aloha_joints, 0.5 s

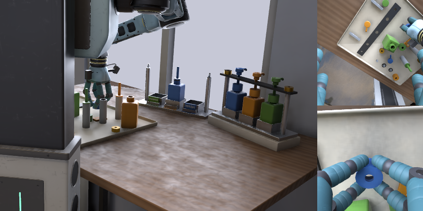R joints 79 14 -109 78 -97 67 17, 470 -26 40, 0 0 -100, -63 -78 0, 2, tips 20 -9 128, 19 10 129, -19 11 130, -19 -12 130. L joints 114 38 -95 95 -71 98 -33, 472 146 362, 0 0 -100, 0 -100 0, 112, tips 19 66 131, 19 -66 131, -19 -66 131, -19 66 131. Torso joints 752. Base. Camera -1013 -354 478, 96 7 -28, 9 -99 6
[1.986, 0.668, -1.667, 1.663, -1.232, 1.702, -0.569, 1.00, 0.019, 0.066, 0.131, 0.019, -0.066, 0.131, -0.019, -0.066, 0.131, -0.019, 0.066, 0.131, 1.381, 0.239, -1.901, 1.368, -1.687, 1.168, 0.290, 0.02, 0.020, -0.009, 0.128, 0.019, 0.010, 0.129, -0.019, 0.011, 0.130, -0.019, -0.012, 0.130, 0.752, 0.000, 0.000, 0.000]

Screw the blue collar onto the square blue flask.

[1.986, 0.669, -1.667, 1.663, -1.232, 1.702, -0.569, 1.00, 0.019, 0.066, 0.131, 0.019, -0.066, 0.131, -0.019, -0.066, 0.131, -0.019, 0.066, 0.131, 1.535, 0.520, -1.837, 1.415, -1.558, 1.277, -0.876, 0.00, 0.019, 0.004, 0.122, 0.019, -0.014, 0.115, -0.019, -0.015, 0.114, -0.019, 0.014, 0.114, 0.752, 0.000, 0.000, 0.000]
